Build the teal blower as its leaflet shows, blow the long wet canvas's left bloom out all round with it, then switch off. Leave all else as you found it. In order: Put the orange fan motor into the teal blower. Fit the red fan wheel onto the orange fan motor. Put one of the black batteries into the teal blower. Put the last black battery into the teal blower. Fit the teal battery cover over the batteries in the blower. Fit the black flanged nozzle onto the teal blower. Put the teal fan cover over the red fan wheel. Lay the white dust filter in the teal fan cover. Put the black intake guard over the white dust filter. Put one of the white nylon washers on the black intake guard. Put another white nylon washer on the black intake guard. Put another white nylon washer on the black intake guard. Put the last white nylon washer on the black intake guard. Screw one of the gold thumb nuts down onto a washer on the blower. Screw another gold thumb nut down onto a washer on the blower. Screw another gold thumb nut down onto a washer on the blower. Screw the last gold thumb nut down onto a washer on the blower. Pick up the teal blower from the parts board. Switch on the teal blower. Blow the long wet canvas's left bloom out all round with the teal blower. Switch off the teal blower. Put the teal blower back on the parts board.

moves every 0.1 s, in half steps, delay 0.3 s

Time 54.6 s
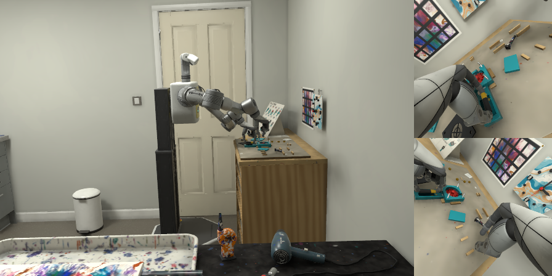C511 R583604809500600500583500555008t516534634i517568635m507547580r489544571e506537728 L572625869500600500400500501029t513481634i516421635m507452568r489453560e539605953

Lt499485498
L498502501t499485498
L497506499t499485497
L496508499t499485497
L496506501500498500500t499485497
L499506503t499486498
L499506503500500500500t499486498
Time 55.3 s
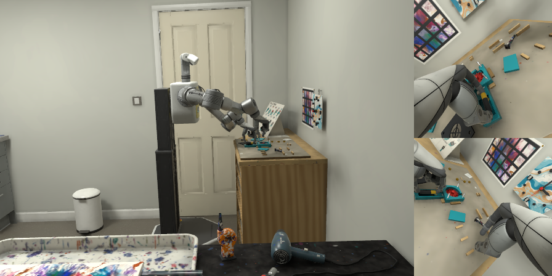C511 R583604809500600500583500555008t516534634i517568635m507547580r489544571e506537728 L572626869500600500400500501029t513482634i516421635m507452568r489453560e539605953

Lt499485498
Lt499485498
Lt499485497i502514497
Lt499485497
Lt499489498i501511498
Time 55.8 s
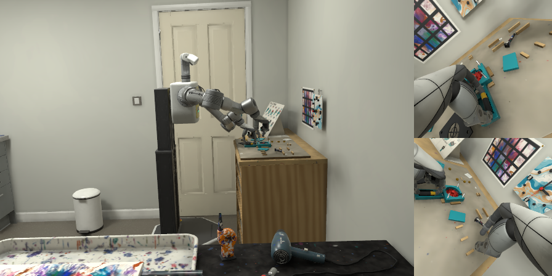C511 R583604809500600500583500555008t516534634i517568635m507547580r489544571e506537728 L572628869500600500400500501029t513482634i516421635m507452568r489453560e538606953

Lt500496500i500504500
L499498503t500500501i500499500
L499496503t500501500i500499500
Li500499500
Lt500501500i500499500
Lt500503500i500497500
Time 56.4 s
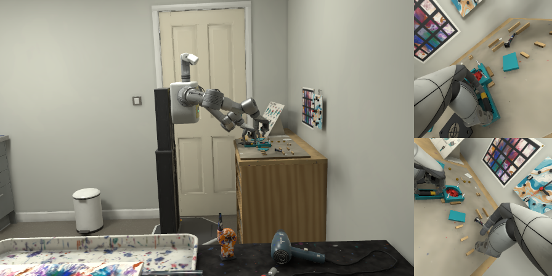C511 R583604809500600500583500555008t516534634i517568635m507547580r489544571e506537728 L572628869500600500400500501031t513483634i516420636m507452568r489453560e538606953

Lt500504500i500496500
Lt500502500i500496500m500501503r500501503
Lt500499500m500501506r500501505
Lm500500506r500501506
L496498501t500498500m500500507r500501506
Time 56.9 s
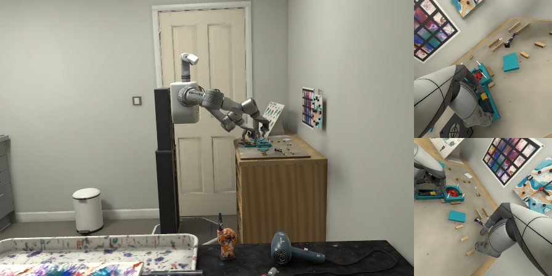C511 R583604809500600500583500555008t516534634i517568635m507547580r489544571e506537728 L572627869500600500400500501036t513486634i516417635m507452568r489453560e538605953

L494488502m500500506r500501505e509492501
L494480502500502500500m500501505r500502504
L494484502m500500503
Lr500501502
hold
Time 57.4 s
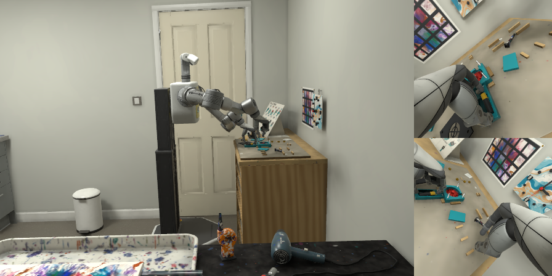C511 R583604809500600500583500555008t516534634i517568635m507547580r489544571e506537728 L572627869500600500400500501035t513485634i516414635m507453577r489455568e539605953

hold
Lt500498500i500504500
Lt501495500i500507500
Lt501491500i500510500
Lt502490500i500511500
Lt502491500i500505500
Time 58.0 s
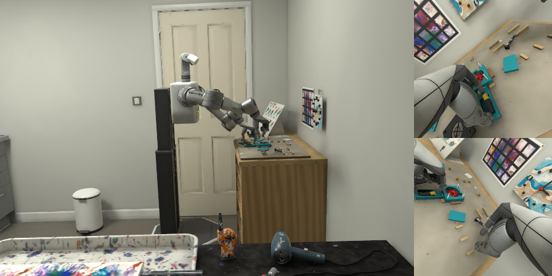C511 R583604809500600500583500555008t516534634i517568635m507547580r489544571e506537728 L571625869500600500400500502035t513485634i516415635m507453580r489457572e540604953

Lt501492500i500506500
Lt500499499i500505499r500500499
Lt500501500i500502500r500500499
Lt500499500i500501500r499500500
L499500503i500503500r500500501
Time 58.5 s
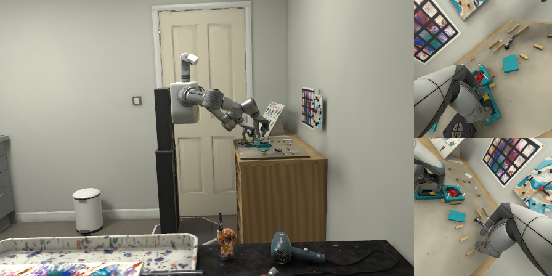C511 R583604809500600500583500555008t516534634i517568635m507547580r489544571e506537728 L571625869500600500400500502017t515472634i516426636m507453580r489457572e540604953

L499504503t501492499i501509498m500500498r500500498
L499508503t500499500i499500500m500500501r501500500
L498510501i499497500m500500501
L498510501t500502501m500500501r500500501
L499514503i499494501
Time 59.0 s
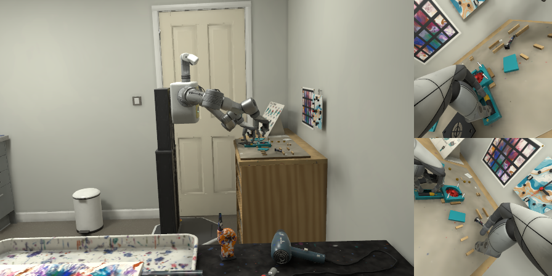C511 R583604809500600500583500555008t516534634i517568635m507547580r489544571e506537728 L571625869500600500400500502011t515469634i517433635m507453580r489457571e539604953

L499516503
L499516503500500500500i499493502
L499512503
L499500503i499493502
L499488503i499493501
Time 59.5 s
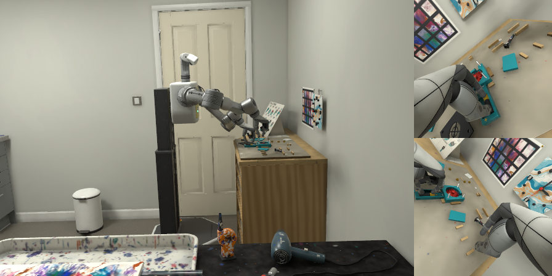C511 R583604809500600500583500555008t516534634i517568635m507547580r489544571e506537728 L571627869500600500400500502010t515469634i517433634m507453580r489457571e539605953

L499476503t500501500i499493501
L497470503i500499500
L497478503i500503500
Li500504499
hold
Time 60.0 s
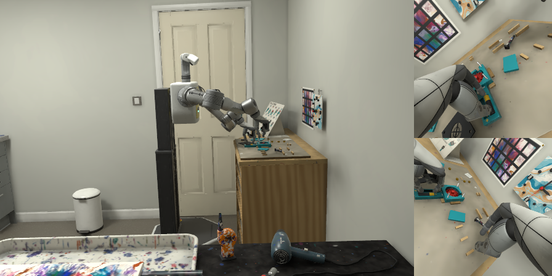C511 R584604809500600500583500555008t516534634i517568635m507547580r489544571e506537728 L572624869500600500400500502014t515469634i516426636m507453580r489457571e539605952

hold
hold
L497480503t500502500i500498500
L498462505500504500500t499506500i500494500e517482501
L498464518500528500500t499509500i500491500e516470541
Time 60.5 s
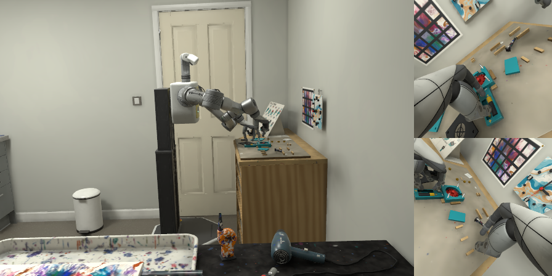C511 R583604809500600500583500555008t516534634i517568635m507547580r489544571e506537728 L572622869500600500400500502012t515469634i516429635m507453580r489457571e540604952

L497476535500554500500t498511500i500489500e506460591
L495490553500576500500t498511500i500489500e492448632
L493496561498592501500t499509500i500491500
L494498563498600501500
L493498561498600501500
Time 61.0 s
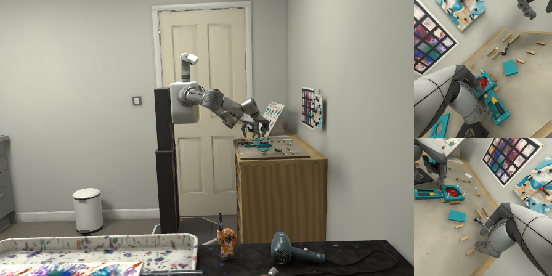C511 R583604808500600500583500555008t516534634i517568635m507547580r489544571e506537728 L571615872500600501403500522025t514478634i516420635m507453580r489457571e542598961

L493498561499598503500
L496498563499598503500
L497498565497598503500
L499496564497598503500e515408520
L498496562499598503500
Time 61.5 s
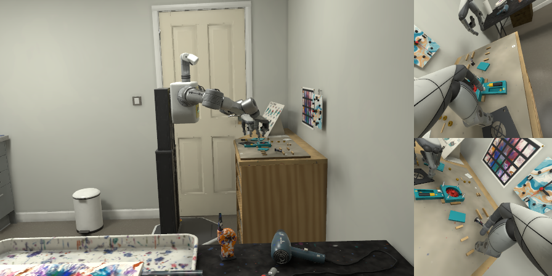C511 R583604809500600500583500555008t516534634i517568635m507547580r489544571e505537728 L570615889501600502457499590038t512486634i516411635m507453580r489457571e538574995

L495494559499598503500
L493496559499600503500
L493496559501600502500
L495498559503598501500
L495498559503598501500
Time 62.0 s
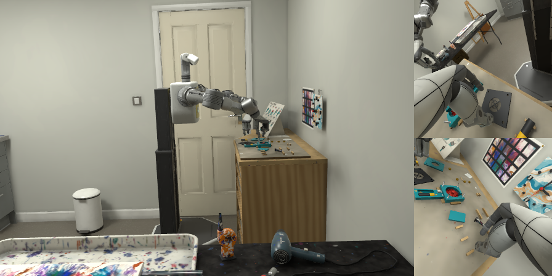C511 R583604809500600500583500555008t516534634i517568635m507547580r489544571e506537728 L569615905501600500546499589038t512487634i516411635m507453580r489457571e541553999

L495500553503590503500
L496504544503574503500e524496471
L497520528503544501500
L498530511502516499500
L498522505502504499500
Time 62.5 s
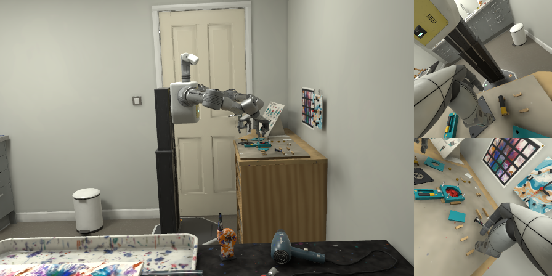C511 R583604809500600500583500555008t516534634i517568635m507547580r489544571e506537728 L568615921501600499598500518038t512487634i516411635m507453580r489457571e548552994

hold
hold
hold
hold
hold
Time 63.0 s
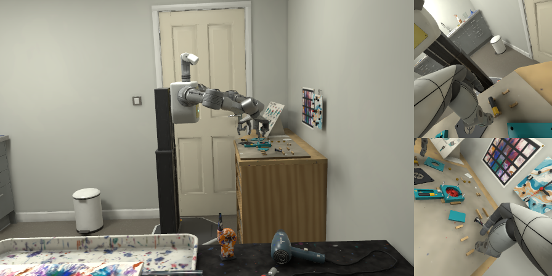C511 R583604809500600500583500555008t516534634i517568635m507547580r489544571e505537728 L568620924500600500600500498038t512487634i516411635m507453580r489457571e549554992

L497500499
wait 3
L498514501
L497528503
L497530503
L498526501
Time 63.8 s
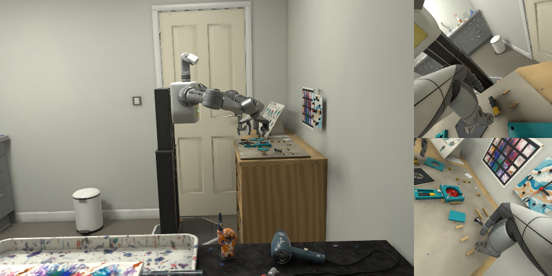C511 R583604809500600500583500555008t516534634i517568635m507547580r489544571e506537728 L568621924500600500600500498038t512487634i516411635m507453580r489457571e549555991

L498522501
L496516501
L498514501
L498514501
hold
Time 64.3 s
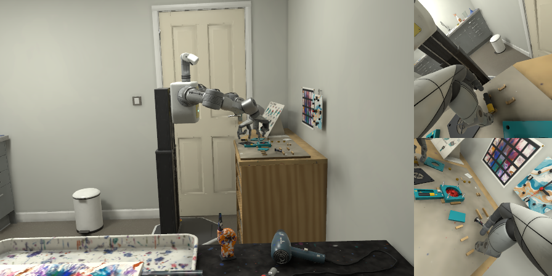C511 R583604809500600500583500555008t516534634i517568635m507547580r489544571e506537728 L568628924500600500600500498038t512487634i516411635m507453580r489457571e548559991

hold
hold
Lt501495500i500504500
Lt501494500i500505500
Li500505500
Li500505500
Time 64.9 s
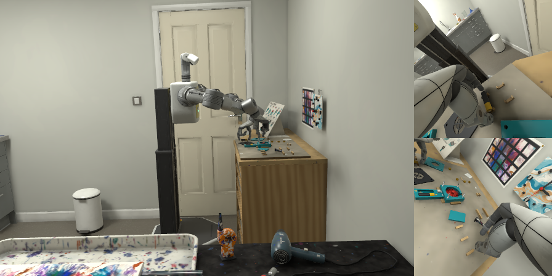C511 R583604809500600500583500555008t516534634i517568635m507547580r489544571e506537728 L568630924500600500600500498037t513486634i516412635m507453580r489457571e548560990

Li500505500
Lt500503500i500501500
Lt500496499i500504499m500500499
Lt501490498i501509498m500500497r500500497
Lt501486498i502513498m500500496
Lt500488498i501513498r500500497
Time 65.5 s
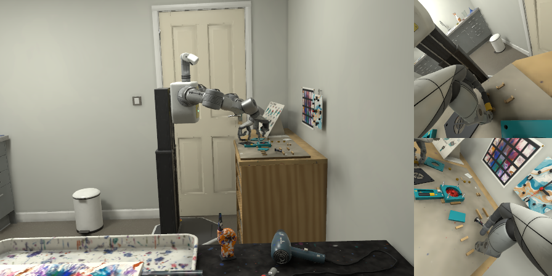C511 R583604809500600500583500555008t516534634i517568635m507547580r489544571e506537728 L568630924500600500600500498031t513483634i516418635m507453580r489457571e548560990

Lt500486498i501515498m500500497r500500497
Lt501486498m500500497r500500497
Lt501486498m500500497r500500497
Lt501486498m500500497r500499497
Lt501486498m500500497r500499497
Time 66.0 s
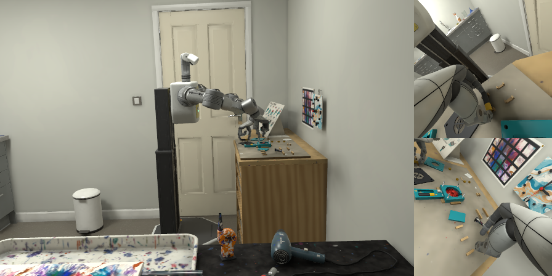C511 R583604809500600500583500555008t516534634i517568635m507547580r489544571e506537728 L568630924500600500600500498028t513481634i516420635m507453576r489457567e548560990

L498488501t501486498m500500497r500499497
L498468501t501485498m500500497
L498450501t501485498m500499497r500499498
L498438501t501485498
L497442492500488500500t501486498r500498499
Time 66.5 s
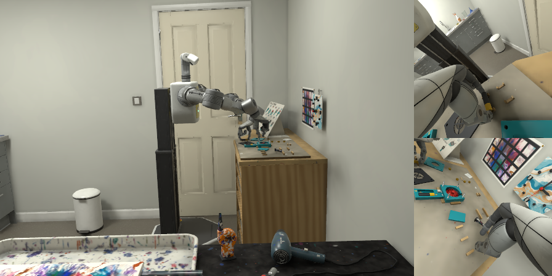C511 R583604809500600500583500555008t516534634i517568635m507547580r489544571e506537728 L568630924500600500600500498029t513481634i516420635m507453571r489456562e548560990

L500456481500464500500t501486498e502474506
L500474470501440502500t500486498
L503488459500418500500t500486498
L502496451500404500500t500486498
L502500449498402501500t500486498
